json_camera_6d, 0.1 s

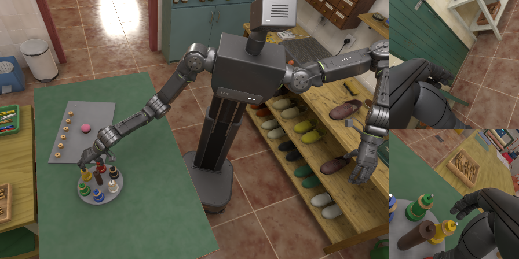R -445 162 1086, -13 59 80, -93 19 -30, 59, tips 12 4 104, 20 76 105, 5 75 105, -8 34 56, -18 33 50. L 548 138 881, -13 59 80, 18 -78 61, 81, tips 13 10 103, 18 -89 104, 3 -90 105, -11 -90 102, -24 -88 86. Base. Camera 1156, 12 -60 -79
{"right": {"position": [-0.445, 0.162, 1.086], "rotation": [0.332, 0.782, -0.527, -0.934, 0.194, -0.300], "gripper": 0.059, "thumb": [0.012, 0.004, 0.104], "index": [0.020, 0.076, 0.105], "middle": [0.005, 0.075, 0.105], "ring": [-0.008, 0.034, 0.056], "little": [-0.018, 0.033, 0.050]}, "left": {"position": [0.548, 0.138, 0.881], "rotation": [-0.976, -0.216, 0.007, 0.176, -0.775, 0.606], "gripper": 0.081, "thumb": [0.013, 0.010, 0.103], "index": [0.018, -0.089, 0.104], "middle": [0.003, -0.090, 0.105], "ring": [-0.011, -0.090, 0.102], "little": [-0.024, -0.088, 0.086]}, "base": [0.000, 0.000, 0.000]}

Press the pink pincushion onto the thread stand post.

{"right": {"position": [-0.484, 0.127, 1.120], "rotation": [0.338, 0.781, -0.525, -0.932, 0.200, -0.304], "gripper": 0.061, "thumb": [0.012, 0.002, 0.104], "index": [0.020, 0.076, 0.105], "middle": [0.005, 0.076, 0.105], "ring": [-0.008, 0.034, 0.055], "little": [-0.018, 0.033, 0.050]}, "left": {"position": [0.547, 0.137, 0.881], "rotation": [-0.976, -0.216, 0.008, 0.176, -0.775, 0.607], "gripper": 0.081, "thumb": [0.013, 0.010, 0.103], "index": [0.018, -0.089, 0.104], "middle": [0.003, -0.090, 0.105], "ring": [-0.011, -0.090, 0.102], "little": [-0.024, -0.088, 0.086]}, "base": [0.000, 0.000, 0.000]}
